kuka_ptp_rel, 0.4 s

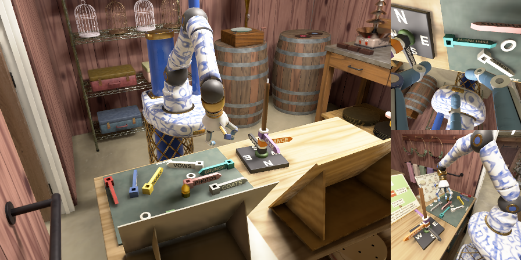R joints -6 35 -16 94 20 78 101, 462 13 166, -37 24 -90, -49 -87 -3, 64, tips 0 -54 146, 23 13 147, -34 19 146. Torso joints 588. Base. Camera 1335 -412 731, -82 32 -48, 38 92 -4

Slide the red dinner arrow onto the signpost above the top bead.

PTP_REL {A1 7.12, A2 1.06, A3 -2.04, A4 1.03, A5 -6.10, A6 -3.01, A7 -14.89}
GRIP(63.7)
